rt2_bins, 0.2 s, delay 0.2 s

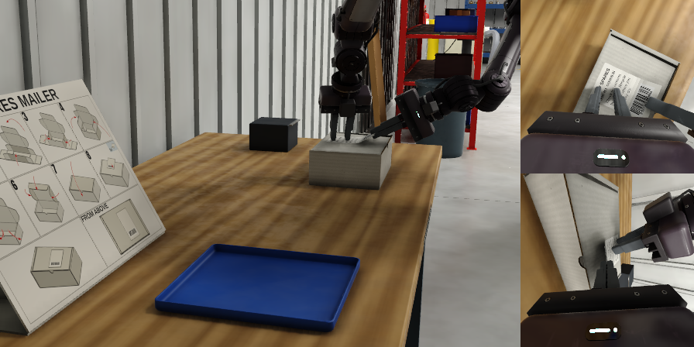R 487 -131 102, 87 17 -47, 46 9 88, 0. L 563 -97 96, 21 -36 -91, -85 -52 0, 22. Base. Camera -24 1467 400, 44 -87 -23, -89 -45 0

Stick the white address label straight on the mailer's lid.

0 128 128 128 128 128 128 254 128 128 128 128 128 128 204 128 128 128
